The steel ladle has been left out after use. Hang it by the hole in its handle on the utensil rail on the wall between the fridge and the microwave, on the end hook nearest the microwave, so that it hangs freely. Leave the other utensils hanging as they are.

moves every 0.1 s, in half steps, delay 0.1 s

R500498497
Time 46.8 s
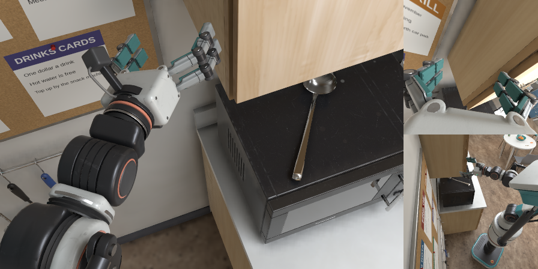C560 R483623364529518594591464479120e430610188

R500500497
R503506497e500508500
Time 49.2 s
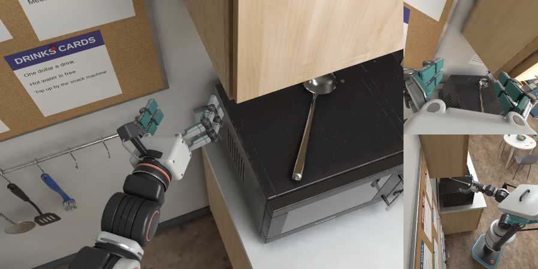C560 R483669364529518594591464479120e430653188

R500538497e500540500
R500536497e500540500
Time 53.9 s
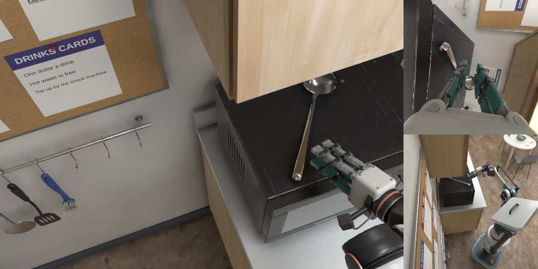C560 R556709355444533576490406534024e478675258

R505528488508470483500
R498530493506472484500
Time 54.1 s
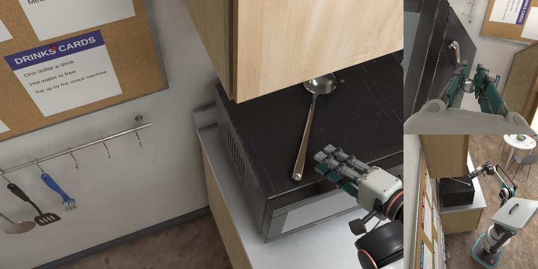C560 R557712354438535571480406529024e484677260

R490528496505476488500
R484526499502482491500
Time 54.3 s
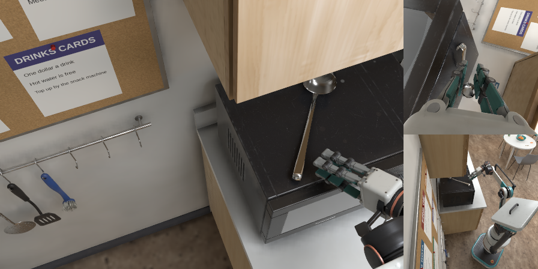C560 R557716353433536565472407524024e488679263

R483522504503488494500
R487510502501494496500
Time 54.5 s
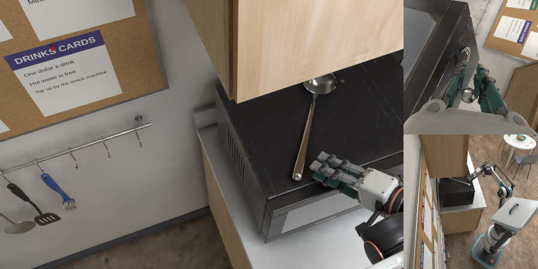C560 R556719354430538561469407521024e490680264

hold
hold
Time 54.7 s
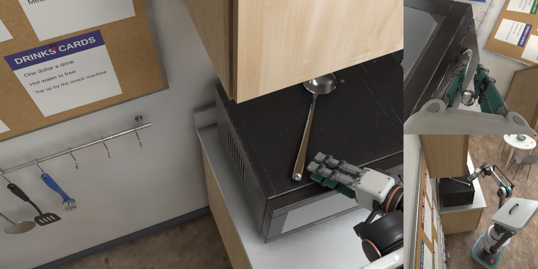C560 R555720354430538560467408520024e490680265

hold
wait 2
R496496499
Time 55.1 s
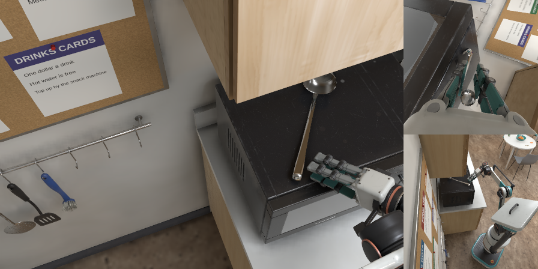C560 R555720354430538560467408520024e490680264

R493494499
hold
hold
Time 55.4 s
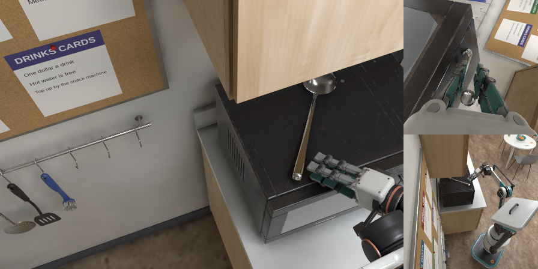C560 R555720354430538560467408520024e489680264

hold
R496508502
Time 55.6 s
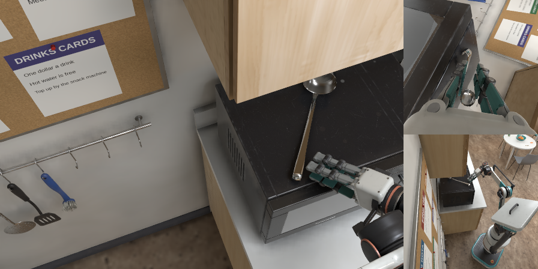C560 R554720354430538560467408520024e489680264

R493516507
R493520510
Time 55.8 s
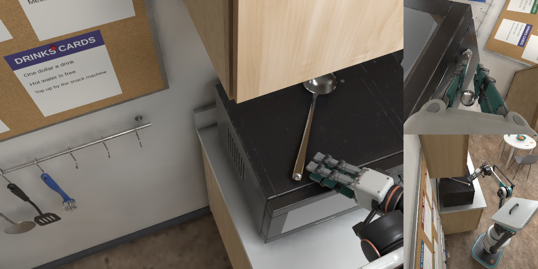C560 R554721354430538560467408520024e489680264

R492520509500498500500
R492516506
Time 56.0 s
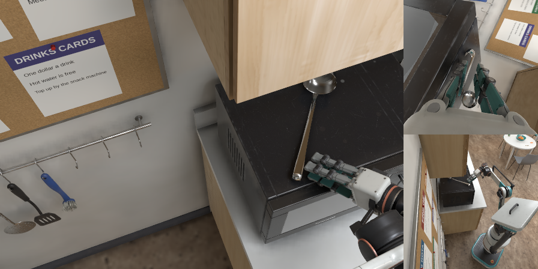C560 R554723355430538560467408520024e490680265

R490510507500500500500
R489502509
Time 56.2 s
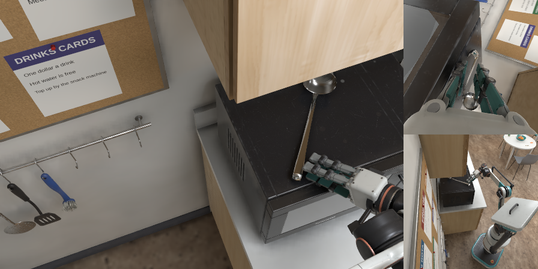C560 R553725356429538559467408520024e490681266

R485500513
R482500516
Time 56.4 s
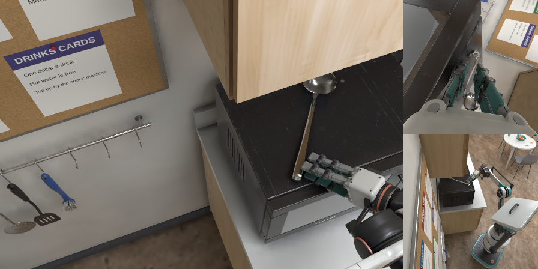C560 R552726357429538560467408520023e490681266

R481498518
R481498521
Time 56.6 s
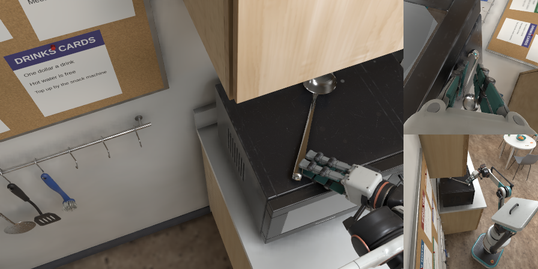C560 R551726359429538560467408520023e489681266

R481498521
R481498518
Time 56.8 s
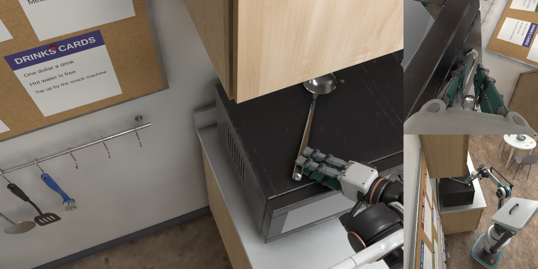C560 R549726361429538560467408520023e489680267

R482498513
R485498511
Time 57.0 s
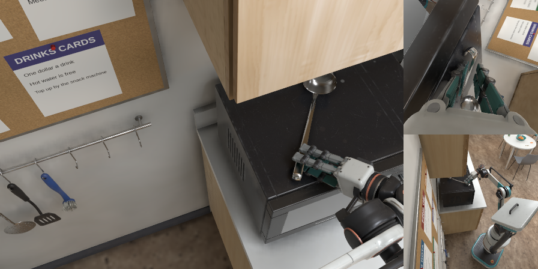C560 R548726363429538560467408520023e488680267

R489498509
R492498506
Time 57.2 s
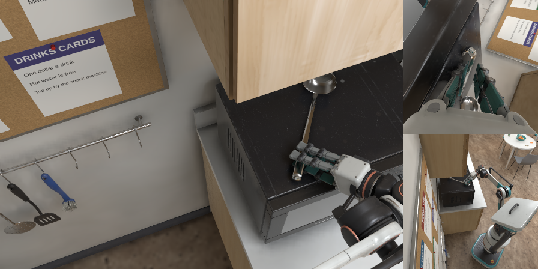C560 R546726365429538559467408520023e487680268

hold
hold
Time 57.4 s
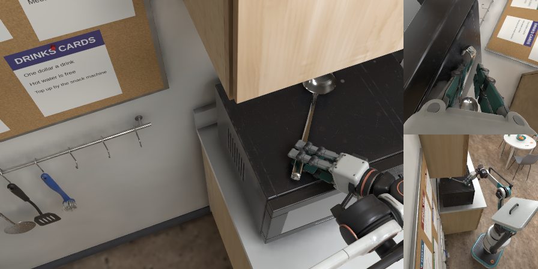C560 R546726366429538560467408520023e487680268

R496498499500500500476
hold
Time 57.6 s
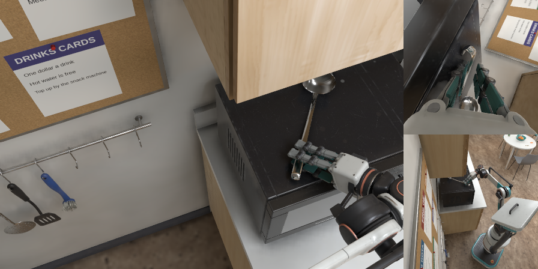C560 R546726366429538560467408520023e487680268

hold
hold
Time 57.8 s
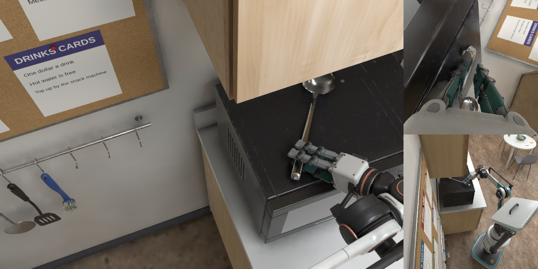C560 R546726366429538559467408520018e487680268

hold
hold
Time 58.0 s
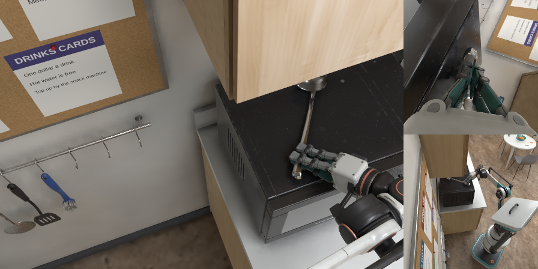C560 R546726366429538559467408521004e487680268

R498492496
R500482494
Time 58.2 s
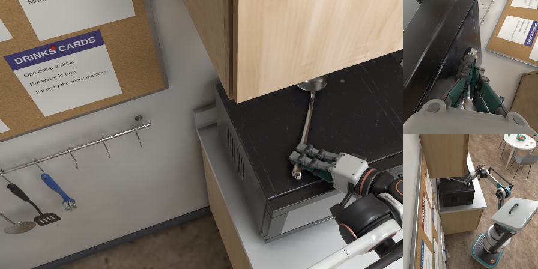C560 R546726366429538559467408521003e487680268

R500472492
R501468490
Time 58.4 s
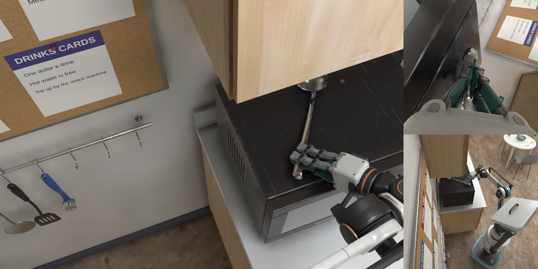C560 R546725365429538559467408521003e487680268

R501474490503500500500
R500486494
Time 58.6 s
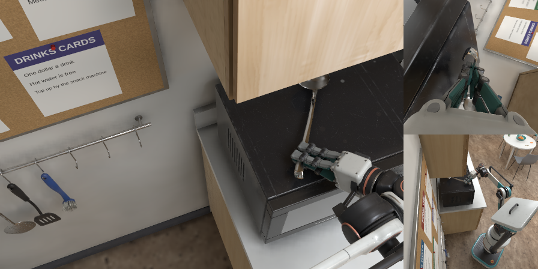C560 R546722364429539559467408521003e486679267

hold
hold
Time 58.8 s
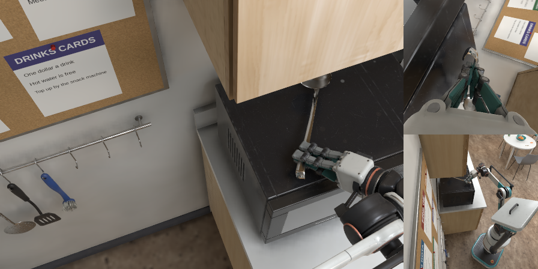C560 R547720364429538559467408520003e486679267

R481490497500502503500
R463484493500502506500
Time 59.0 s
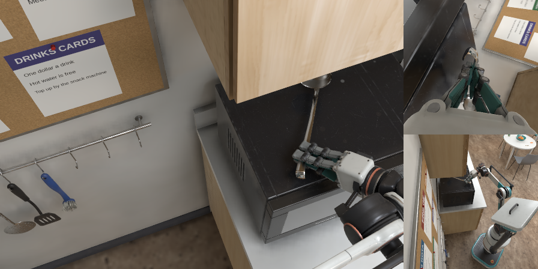C560 R547720364429538559467408520003e486679267

R447478490499502507500
R439474490498500509500
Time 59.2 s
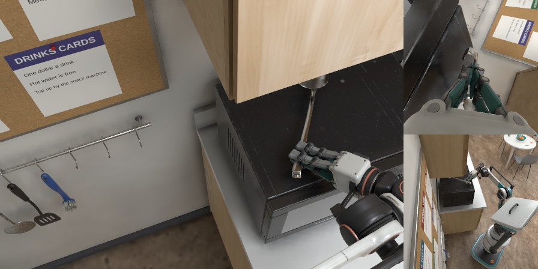C560 R543719363429537560470407521003e483678265

R427470490496498510500
R416466491496498513500
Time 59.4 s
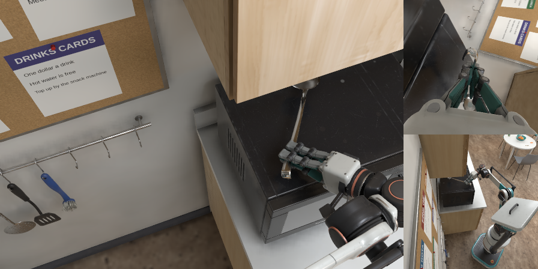C560 R537716362428535560473407523003e479676263

R407462488495498514500
R402462486494498516500
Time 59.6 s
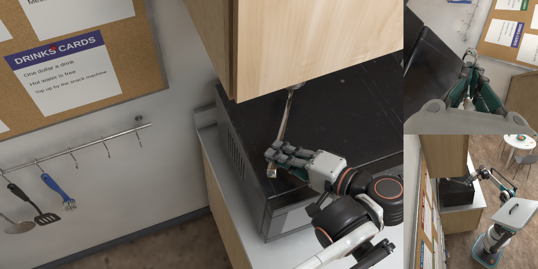C560 R528713361426533558478406525003e472673260

R399462486494498516500
R399464486494498516500
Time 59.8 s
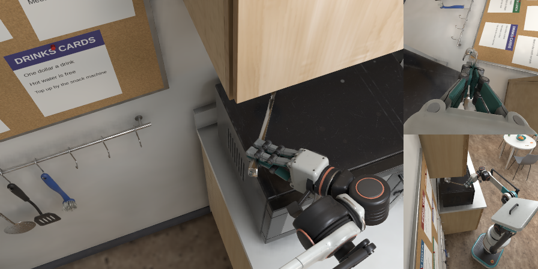C560 R517709360424531557483406528003e465671257

R397468485492498517500
R396474483491498519500
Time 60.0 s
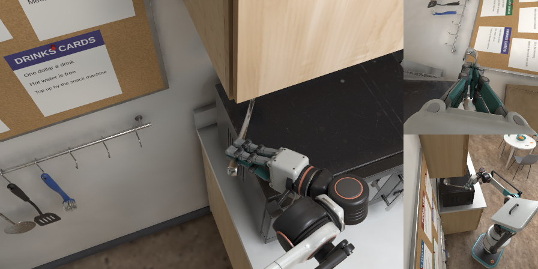C560 R506705359422528556488406531003e458670252

R397480482487500520500
R400488482483504522500
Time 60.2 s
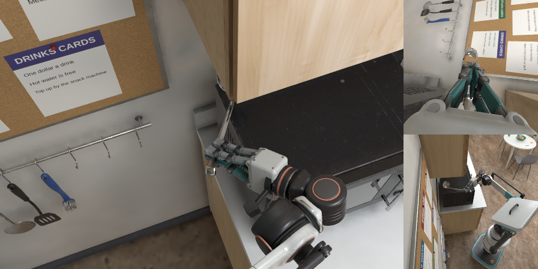C560 R494703357420525554495407535003e451669248

R406500484480508522500
R415514487477510522500
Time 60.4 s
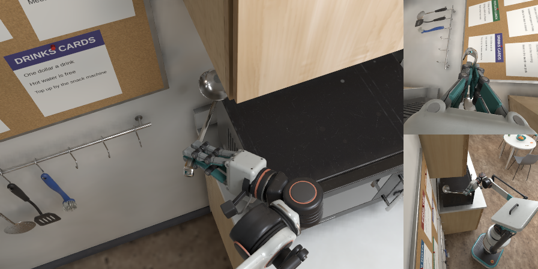C560 R483702355419522554503409542003e444669242

R432524492477514522500
R449532497477516519500
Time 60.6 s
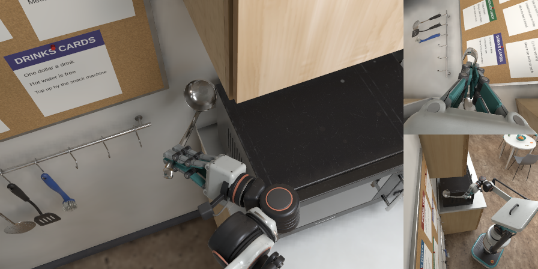C560 R473703354419521555513415551003e438670236

R463540502475516518500
R472544507477518517500
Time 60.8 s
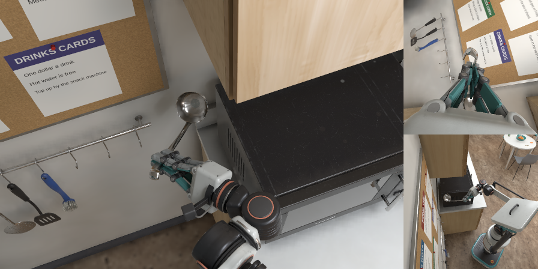C560 R467707354421520558522421558003e435670232

R479548511475520515500
R484550512475520515500
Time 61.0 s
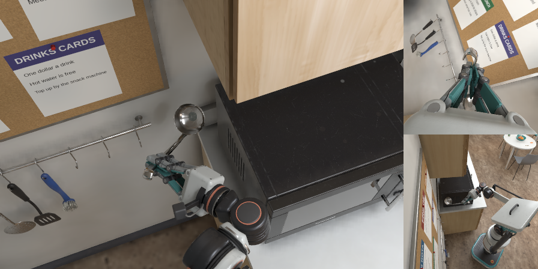C560 R463712355423520561532429563003e433671229

R486552515477520517500
R491554519478520515500
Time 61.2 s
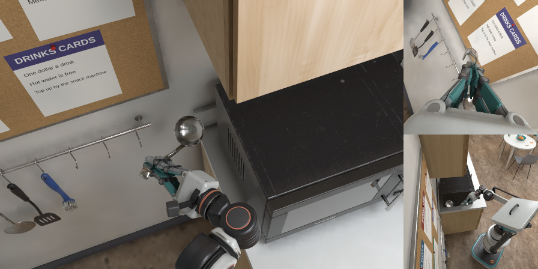C560 R461718357427522565541439567003e432671228

R494554521477520514500
R495556523477520514500
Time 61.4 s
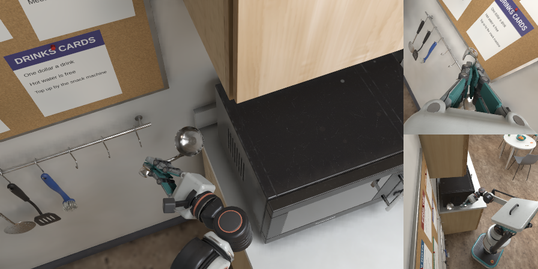C560 R460725359431524568550448569003e433671227

R494556524475522515500
R494558527475522515500
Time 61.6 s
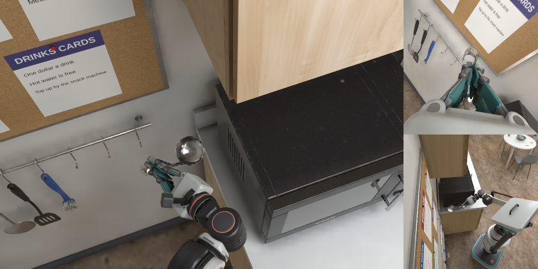C560 R459731362434526571558458570003e435671228

R493558531478520515500
R490560537477520517500
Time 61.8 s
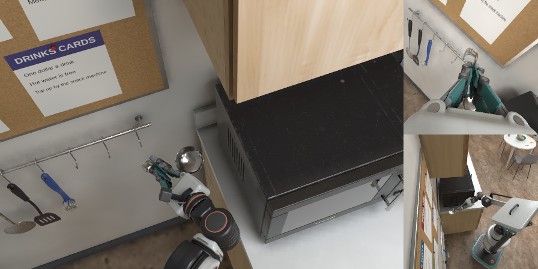C560 R458738365439530573566469568003e437670230

R488562543475520515500
R484564547475520515500
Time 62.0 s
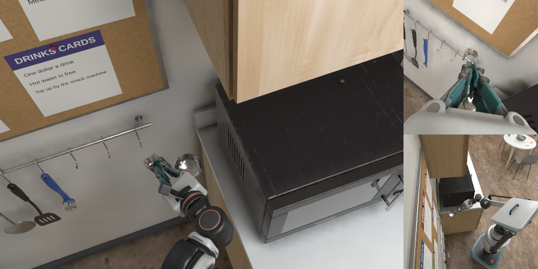C560 R457745370442532575573480565003e440670233

R481564553477520517500
R480564555477520517500
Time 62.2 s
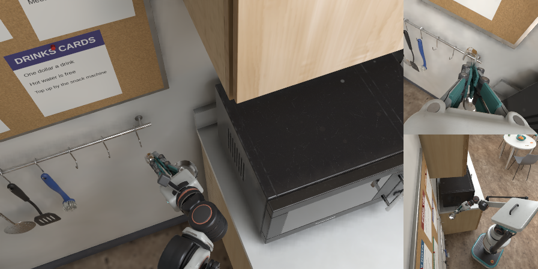C560 R455753376446536576579491561003e444669239

R481560553479518514500
R482554549484516512500
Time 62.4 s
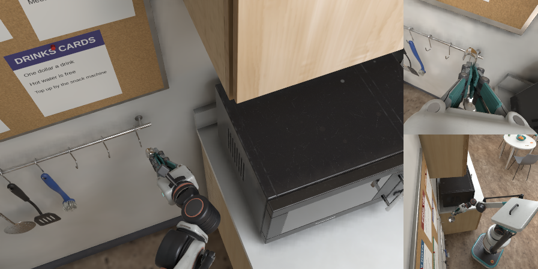C560 R453760382449539576584502555003e448669247

R489546542485514511500
R494540533488512508500
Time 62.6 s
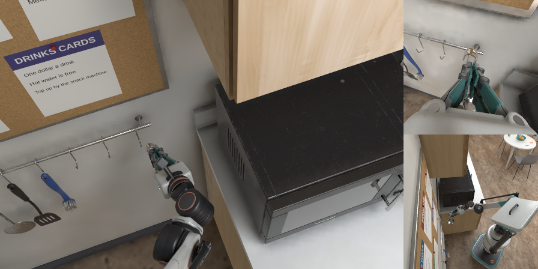C560 R451767388452541577587510549003e451669255

R498530523492510506500
R501520517496508504500
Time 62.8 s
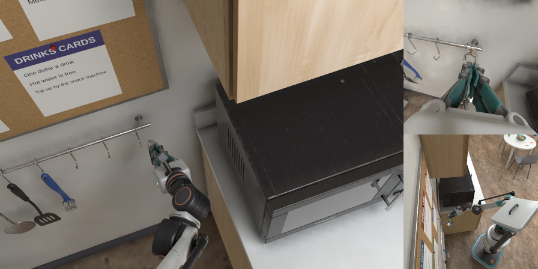C560 R450772392454544577588515544003e452670261

R502508507
hold
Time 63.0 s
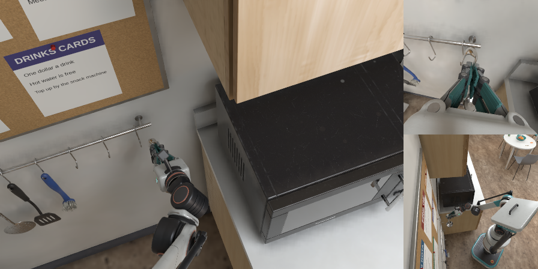C560 R450775395455544578589518541003e453671264

hold
R501496499499500501500
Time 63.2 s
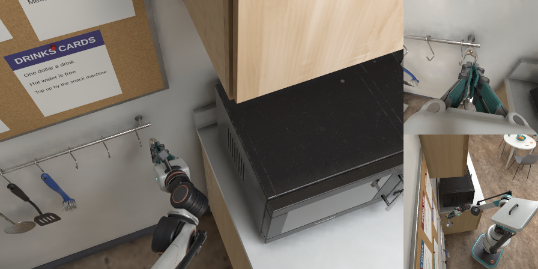C560 R450775395456544578590518541003e453671265

hold
hold
